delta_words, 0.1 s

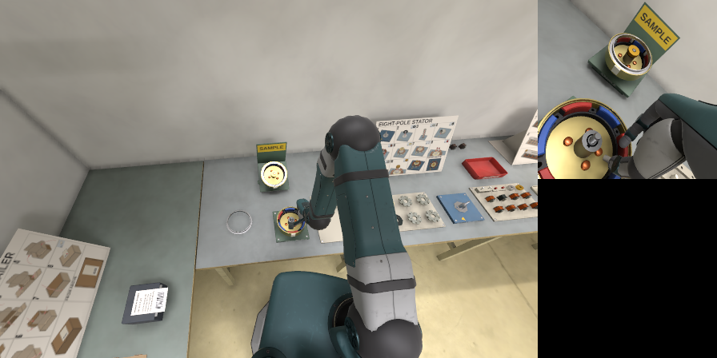R 136 871 413, -2 100 -2, -8 2 100, 7, tips 16 30 124, 16 60 125, 7 44 73. Base. Head 14 55. Camera 1758, 0 82 57, 100 0 0

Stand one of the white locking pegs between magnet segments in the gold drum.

R right 1 down 14t500500500i500501500m500500499 B500500500
